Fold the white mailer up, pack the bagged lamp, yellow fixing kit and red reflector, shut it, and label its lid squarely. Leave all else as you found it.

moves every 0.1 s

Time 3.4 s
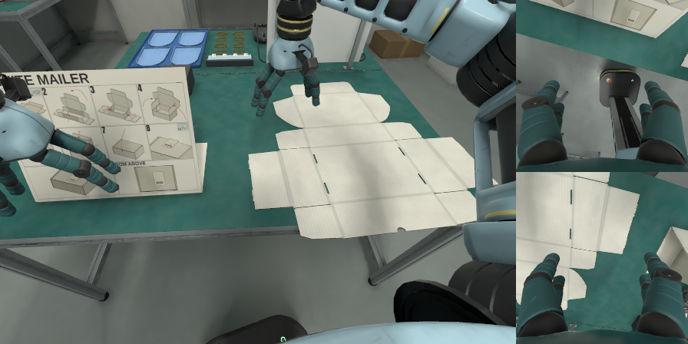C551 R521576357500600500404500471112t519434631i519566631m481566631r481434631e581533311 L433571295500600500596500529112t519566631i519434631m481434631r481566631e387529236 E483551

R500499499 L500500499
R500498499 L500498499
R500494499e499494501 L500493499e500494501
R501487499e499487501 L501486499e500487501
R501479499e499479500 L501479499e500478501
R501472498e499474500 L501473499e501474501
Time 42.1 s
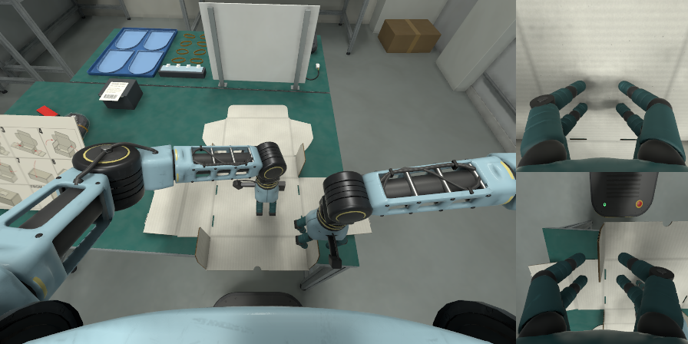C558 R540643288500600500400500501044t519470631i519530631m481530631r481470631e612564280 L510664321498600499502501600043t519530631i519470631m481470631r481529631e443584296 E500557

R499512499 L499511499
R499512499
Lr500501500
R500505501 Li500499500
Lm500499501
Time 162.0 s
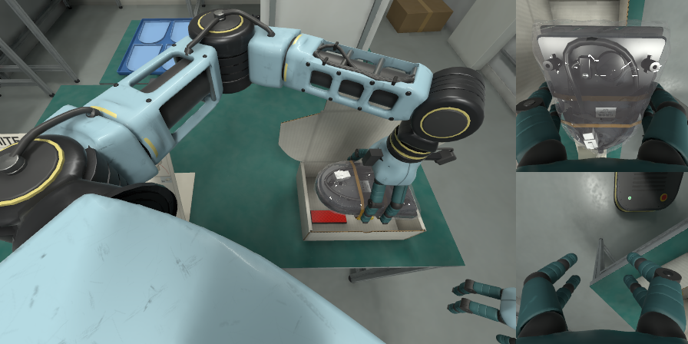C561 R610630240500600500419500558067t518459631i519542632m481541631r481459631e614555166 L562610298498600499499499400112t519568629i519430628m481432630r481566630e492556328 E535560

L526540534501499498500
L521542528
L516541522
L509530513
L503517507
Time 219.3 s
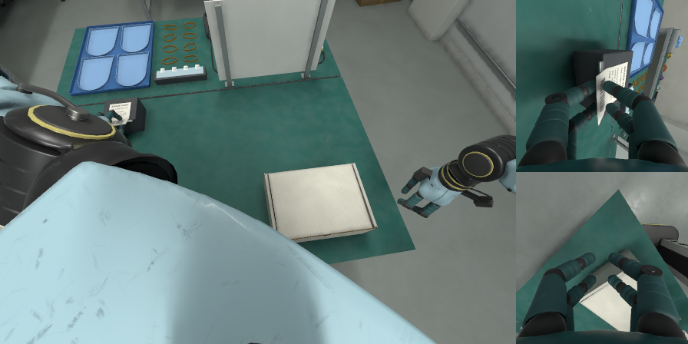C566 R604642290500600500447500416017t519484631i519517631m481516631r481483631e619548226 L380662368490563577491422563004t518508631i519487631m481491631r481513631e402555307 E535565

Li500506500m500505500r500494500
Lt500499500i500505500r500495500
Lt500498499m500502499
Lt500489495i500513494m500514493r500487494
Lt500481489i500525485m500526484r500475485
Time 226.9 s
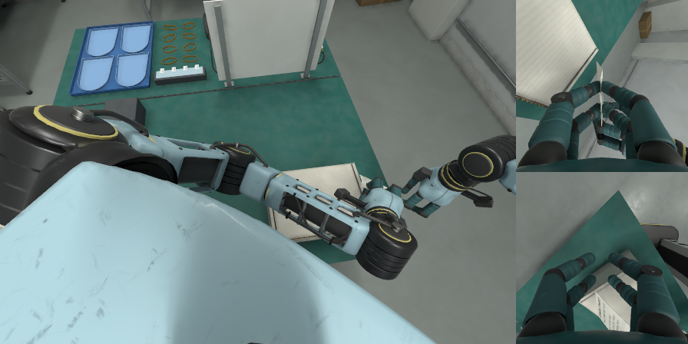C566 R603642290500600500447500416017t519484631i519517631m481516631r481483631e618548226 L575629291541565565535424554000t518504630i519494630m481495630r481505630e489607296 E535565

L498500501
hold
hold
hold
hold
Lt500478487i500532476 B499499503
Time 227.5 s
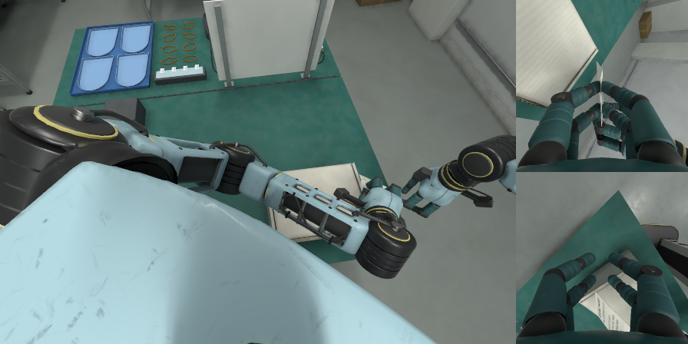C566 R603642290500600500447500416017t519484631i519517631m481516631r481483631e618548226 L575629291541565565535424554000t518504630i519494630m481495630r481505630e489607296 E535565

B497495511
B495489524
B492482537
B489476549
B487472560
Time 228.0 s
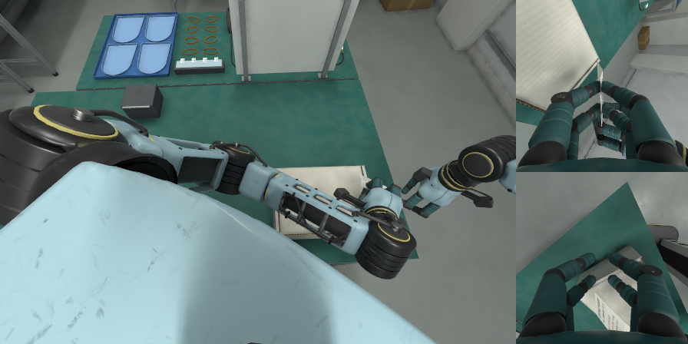C566 R603642290500600500446500416017t519484631i519517631m481516631r481483631e618548224 L575629291541565565535424554000t518504630i519494630m481495630r481505630e490607298 E535565

B486468568
B485465575
B484463579
B483462581
B483462580
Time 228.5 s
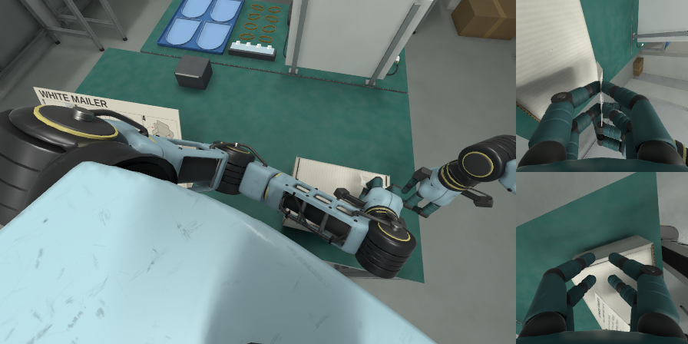C566 R603642290500600500447500415017t519484631i519517631m481516631r481483631e617548224 L575629291541565565535424554000t518504630i519494630m481495630r481505630e490607298 E535565

B484463577
B485466572
B487469565
B488473557
B490479546
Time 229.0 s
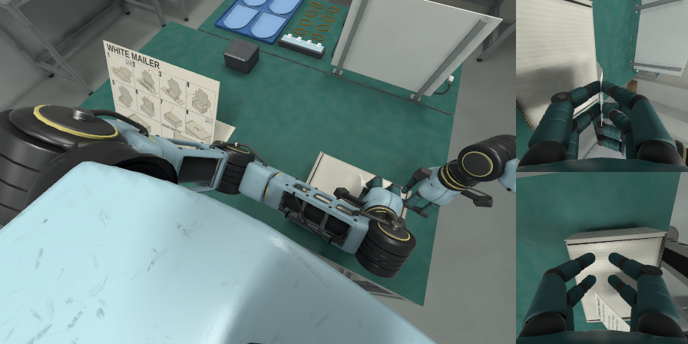C566 R603642291500600500447500416017t519484631i519517631m481516631r481483631e617548225 L575629292541565565535424554000t518504630i519494630m481495630r481505630e489607298 E535565

B492485533
B496491520
hold
hold
hold
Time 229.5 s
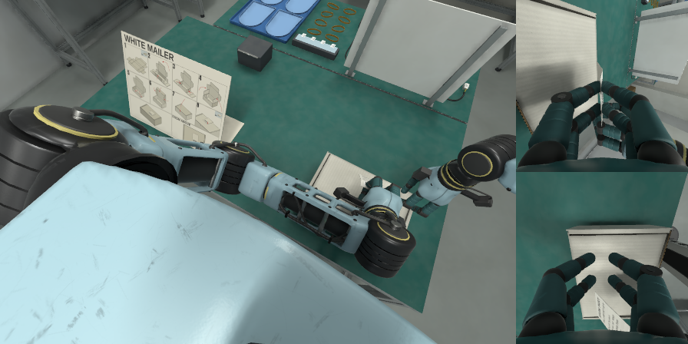C566 R603642290500600500447500415017t519484631i519517631m481516631r481483631e618548226 L574629292541565565535424554000t518504630i519494630m481495630r481505630e488607296 E535565

hold
hold
E495499
E476492
E445482
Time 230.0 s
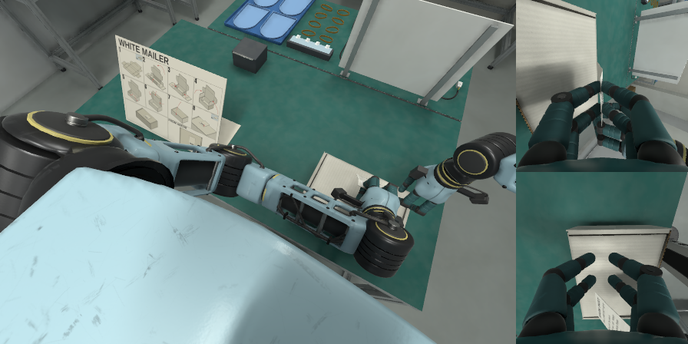C565 R600642295500600500450500413017t519484631i519517631m481516631r481483631e618548231 L572629294538565566532424556000t518504630i519494630m481495630r481505630e486607296 E533564

E411470
E384461
Lt500479487i500531476 E372457
Lt500480487i500530476m500530476r500472480 E378459
Lm500530477r500474481 E402467
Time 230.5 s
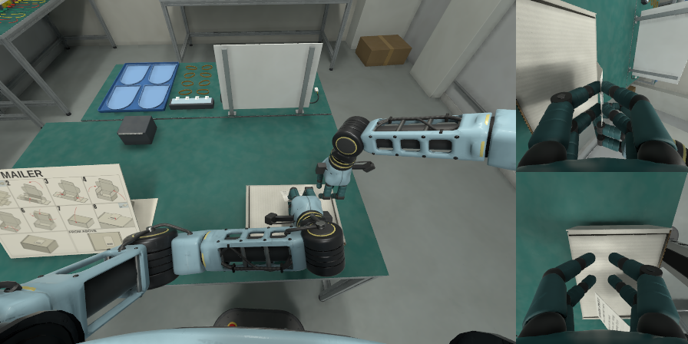C554 R549646335500600500507500400017t519484631i519517631m481516631r481483631e599552292 L526633319495565576496424564000t518504630i519494630m481496630r481506630e453611272 E499553

Lt500481487i500529476m500529477 E438480
Lt500482488m500528478r500474480
Lt500483488i500528477m500526479
Li500527478r500475481
Lt500484489m500525480r500476482
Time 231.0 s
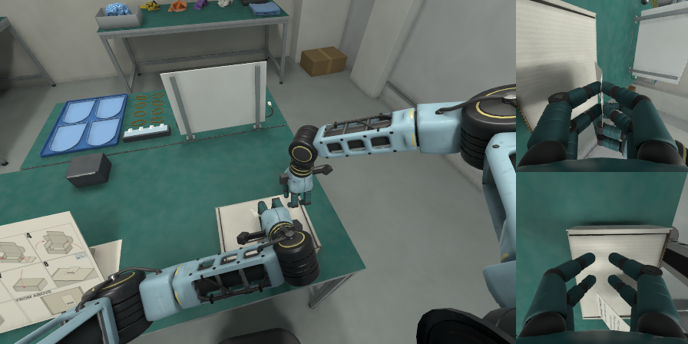C551 R532647340500600500522500402017t519484631i519517631m481516631r481483631e588553305 L511634321483565574486424563000t518504629i519494628m481496628r481506629e447612263 E490550

Lt500485489i500525479m500524480
Lm500523481r500477483
L499500499i500525481m500524482r500476484
L499505499503500501500t500483491i500526482m500525482r500475484
L500511499506500501500
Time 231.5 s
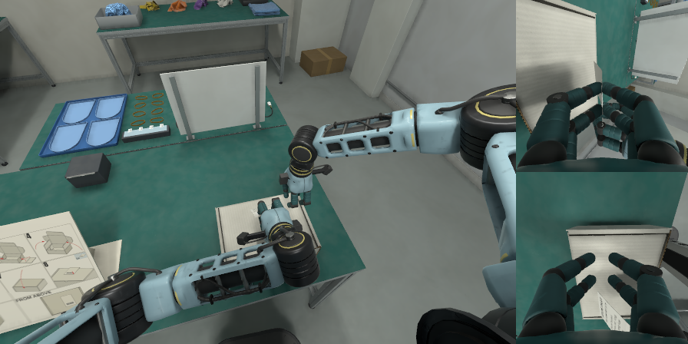C551 R532647340500600500522500402017t519484631i519517631m481516631r481483631e588553305 L511635321483563575486423562000t518505628i519494627m481496627r481506628e447612263 E490550

L501517498511500502500t500482491i500527482m500526483r500474484
L501521498514500503500t500481491m500527483
L501522497515500503500i500529481r500473484
L501521498512500502500t500481490m500528481
L501514498508500501500i500530479m500528481r500472482
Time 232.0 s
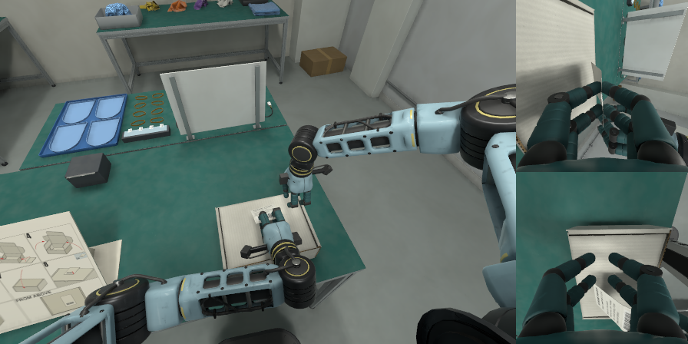C551 R532647340500600500522500402017t519484631i519517631m481516631r481483631e588553305 L512643321480549585489413548000t518504629i519494628m481496628r481506629e447613261 E490550

Lt500480489i500531479r500471482
Lt500481489i500530479m500527481r500472482
Lt500480489i500531479m500529480r500471481
hold
hold
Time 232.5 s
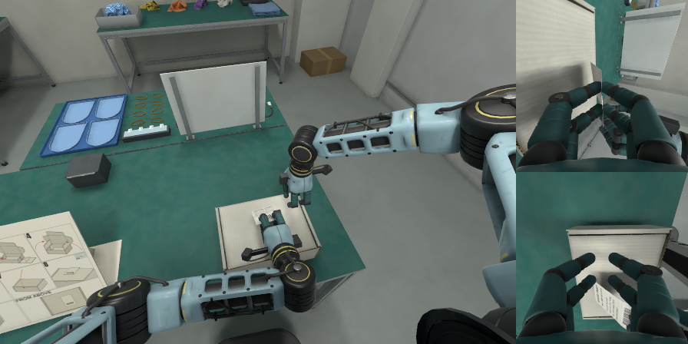C551 R532647340500600500522500402017t519484631i519517631m481516631r481483631e588553305 L512644321480547586489412546000t518504630i519494629m481496629r481506629e448614260 E490550

hold
hold
Lt500479488r500470481
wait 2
L497503503
L496507506500501500500
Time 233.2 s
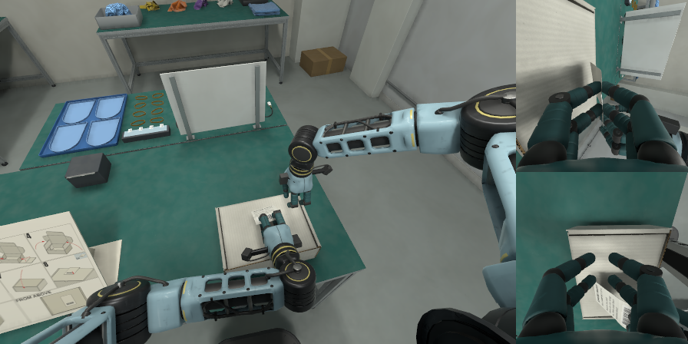C551 R532647340500600500522500402017t519484631i519517631m481516631r481483631e588553305 L512644321480547586489412546000t518504630i519494629m481496629r481506630e447614260 E490550

L495512507499501500500
L497515505
L498517498498500499500
L501519492497500499500
L502519488496500499500
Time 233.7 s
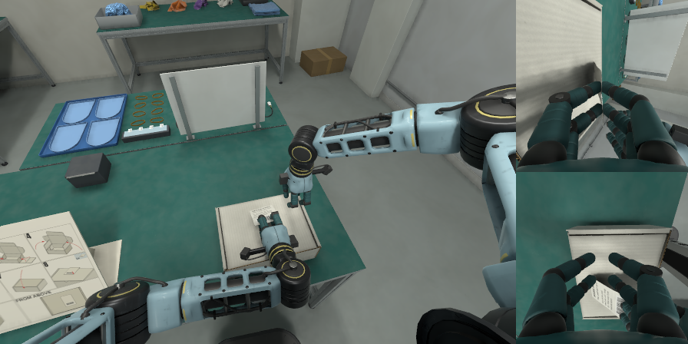C551 R532647340500600500522500402017t519484631i519517631m481516631r481483631e588553305 L511650322481549585489413548000t518504630i519494629m481496629r481506630e447614260 E490550

R497500498 L502519487496500499500
R484502496 L502517489497500499500
R469505492 L501516490497500499500
R452508489 L501516491
R443512487e454511513 L500515491497500499500
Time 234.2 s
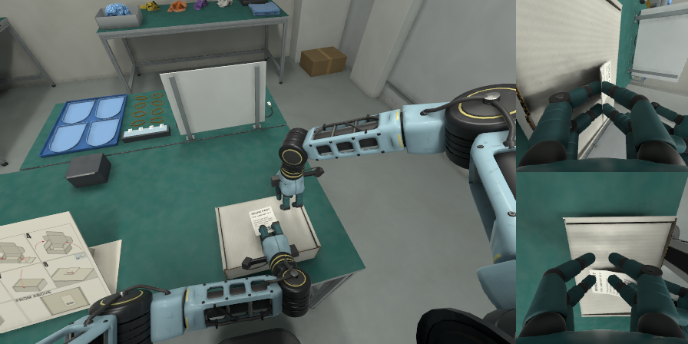C551 R524649339500600500522500403017t519484631i519517631m481516631r481483631e582555308 L512658318481553583488415552000t518504630i519494629m481496629r481506630e448616257 E490550

R446519487 L500510493
R457525489
R473529492
R487529495
R495523498 L500500499r500470479
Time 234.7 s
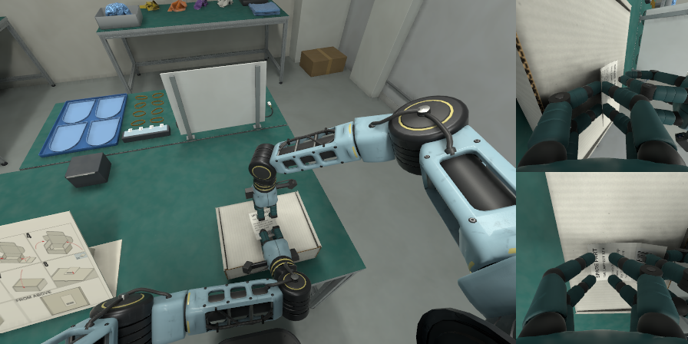C551 R509658335500600499522499402017t519484631i519517631m481516631r481483631e568562310 L512660317482555582488416553000t518504630i519494629m481496629r481506630e449616256 E490550

R499516499
R500511499
R500508499
R500506498
hold
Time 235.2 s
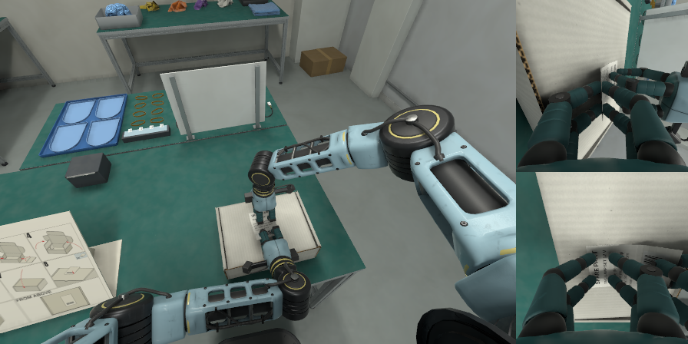C551 R508663336500600500522501402016t519485630i519517631m481516631r481484631e567565311 L512660317481555582488416553000t518504630i519494629m481495630r481506630e449616256 E490550

Rt500498501
hold
hold
Rt499497502 Lt500489494i500517491m500517491r500484491
Lt500499500i500499500m500501500r500501500
Lt500502500i500498500m500498500r500502500
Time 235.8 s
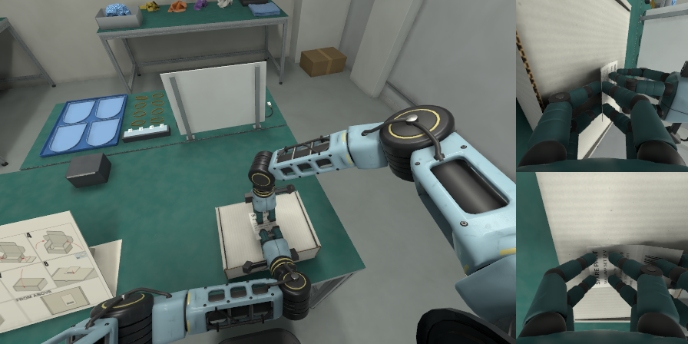C551 R508663336500600501522501402016t519485631i519517631m481516631r481484631e567565311 L512660317481555582488416553000t518505630i519493629m481495630r481506630e449616257 E490550

Rt500496502 Lt500504500i500496500m500496500r500504500
Lt500511500i500491501m500491500r500509500
Rr500498501 Lt500511500i500488501m500490500r500509500
Rt500495501 Lt500507500i500487501m500493500r500506500
Li500489501r500502501
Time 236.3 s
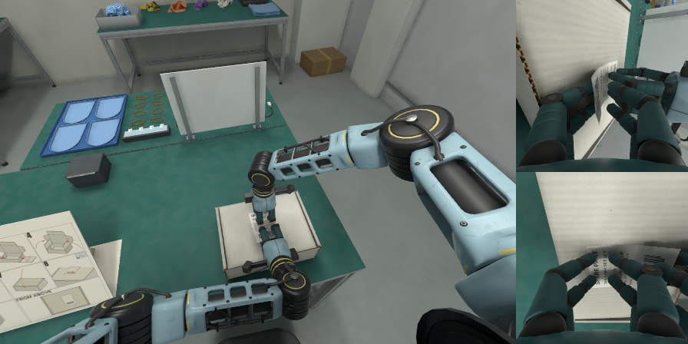C551 R508663336500600501522501402016t519485631i519517631m481516631r481484631e567565311 L512660317482555582488416553017t518516631i519483630m481484631r481516630e449616257 E490550

Li500491501r500501501
L499499500i500493501
Rt500495502 L499497500
L499496501m500500501
L500496499
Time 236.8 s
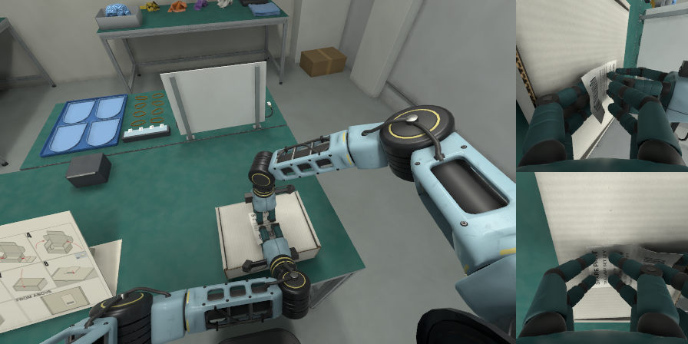C551 R508663336499600501522501402016t519484631i519517631m481516631r481483631e567565311 L512659318482555582488416553023t518516631i519477631m481482631r481517631e448616257 E490550

Rt500494502 L500497496i500498501
L501497492m500502500
L501497489i500501500
L502497487
Rr500498502 L502496486i500504500
